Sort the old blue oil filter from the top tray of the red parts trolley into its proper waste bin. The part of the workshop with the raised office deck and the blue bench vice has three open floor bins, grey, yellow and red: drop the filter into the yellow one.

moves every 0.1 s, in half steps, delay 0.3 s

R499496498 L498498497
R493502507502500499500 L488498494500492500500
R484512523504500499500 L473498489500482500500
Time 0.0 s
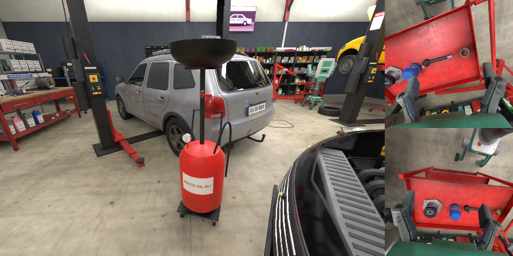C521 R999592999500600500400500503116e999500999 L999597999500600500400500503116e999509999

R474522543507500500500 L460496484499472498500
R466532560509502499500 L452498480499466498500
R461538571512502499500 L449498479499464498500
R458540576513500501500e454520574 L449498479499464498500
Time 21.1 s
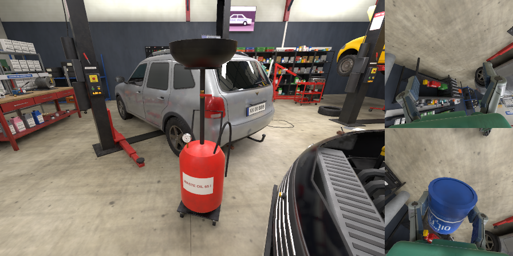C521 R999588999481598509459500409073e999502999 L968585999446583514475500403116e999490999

B532524524
B530522521
B527519519
B524517518
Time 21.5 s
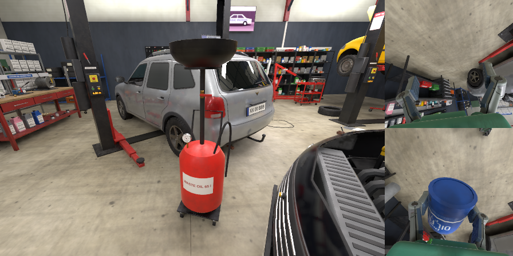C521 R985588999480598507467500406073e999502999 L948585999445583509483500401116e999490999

B521515516
B518513513
B515511511
B512509509
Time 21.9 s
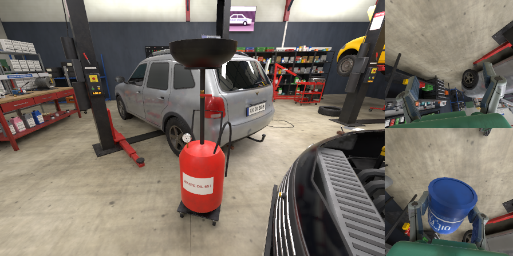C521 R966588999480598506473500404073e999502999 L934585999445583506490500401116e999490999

B509507507
B506505505
B503502502
B502500500
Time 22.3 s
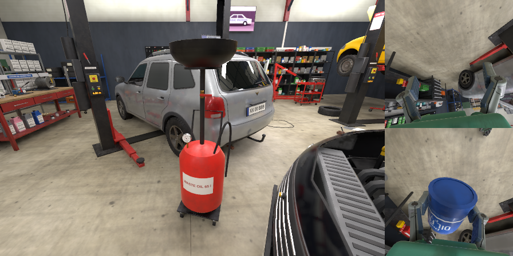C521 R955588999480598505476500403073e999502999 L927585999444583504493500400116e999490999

B504500500
B508500501
B512500501
B516500500
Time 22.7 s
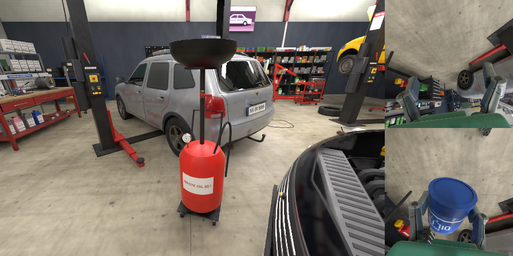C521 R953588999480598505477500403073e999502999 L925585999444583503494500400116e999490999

B520500500
B523499501
B527499502
B531499501
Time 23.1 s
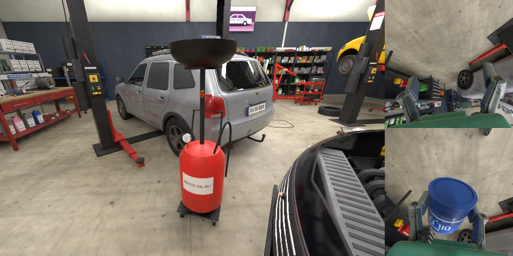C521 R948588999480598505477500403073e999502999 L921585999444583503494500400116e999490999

B535499501
B538499502
B541500502
B544500502
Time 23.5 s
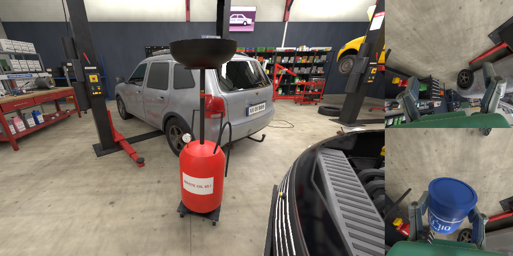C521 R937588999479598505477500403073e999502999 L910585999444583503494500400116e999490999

B548499502
B551499502
B553499502
B556499502
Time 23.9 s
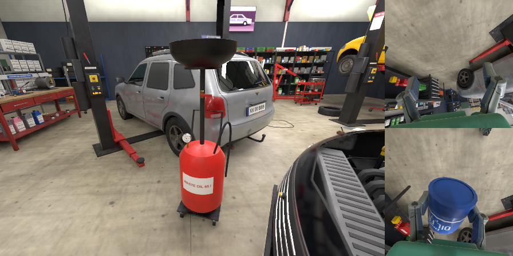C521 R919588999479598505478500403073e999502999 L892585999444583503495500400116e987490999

B559499502
B561499502
B563499503
B566499503
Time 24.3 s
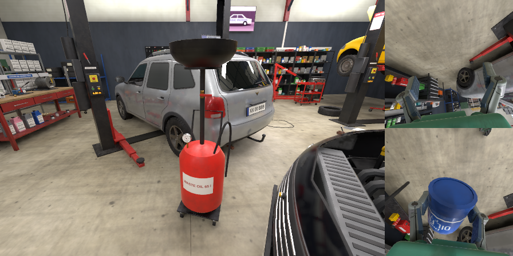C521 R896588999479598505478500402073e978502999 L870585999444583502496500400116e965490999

B568499503
B569499503
B570499503
B572499503
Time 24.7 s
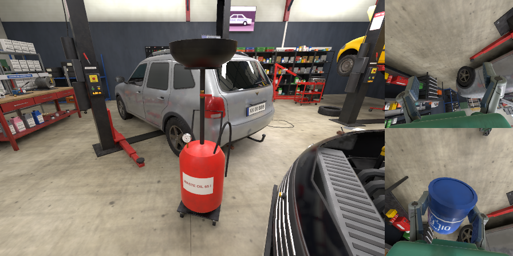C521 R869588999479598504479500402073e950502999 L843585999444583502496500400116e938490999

B574499503
B575499503
B575499503
B575499503
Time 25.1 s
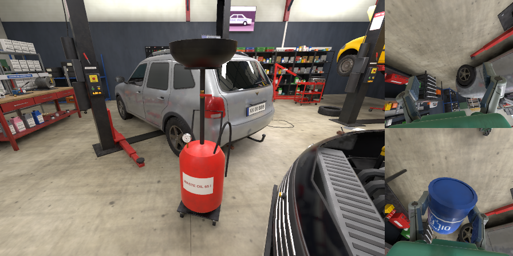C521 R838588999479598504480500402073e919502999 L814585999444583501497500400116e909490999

B576499503
B576499503
B576499503
B576499503
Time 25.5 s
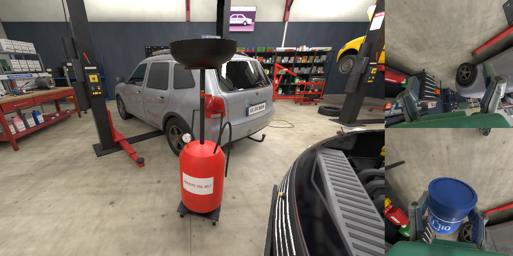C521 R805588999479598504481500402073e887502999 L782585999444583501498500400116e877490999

B575499503
B574499503
B574499503
B572499503
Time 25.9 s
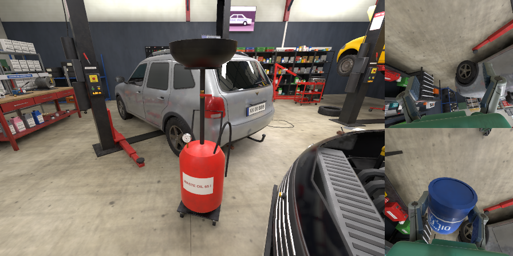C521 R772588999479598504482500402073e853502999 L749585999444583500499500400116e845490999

B571499503
B569499503
B568499503
B566499503
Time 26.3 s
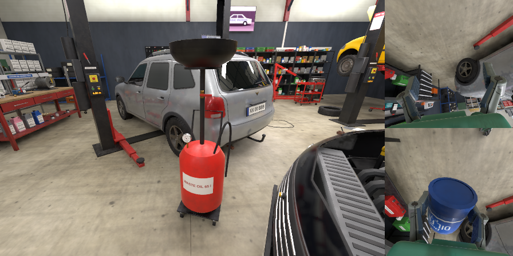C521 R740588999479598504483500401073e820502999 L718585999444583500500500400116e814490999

B564499503
B561499502
B560499502
B557499502
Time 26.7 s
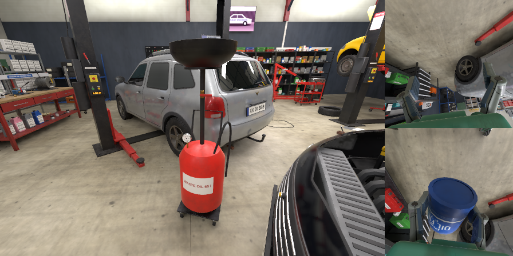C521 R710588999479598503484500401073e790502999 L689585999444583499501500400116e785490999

B554499502
B551499502
B549499502
B546500502
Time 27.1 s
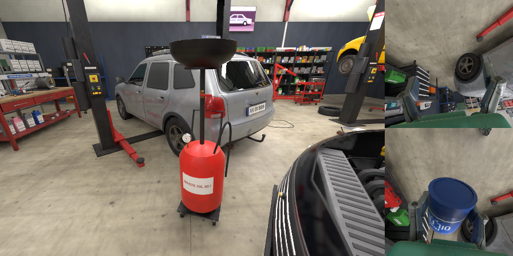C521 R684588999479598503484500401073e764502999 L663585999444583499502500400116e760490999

B542500502
B538500502
B535499502
B532499501
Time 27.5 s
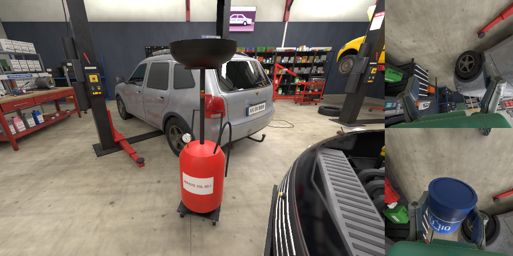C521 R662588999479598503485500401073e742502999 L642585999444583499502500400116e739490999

B528499501
B524500501
B521500501
B517500501
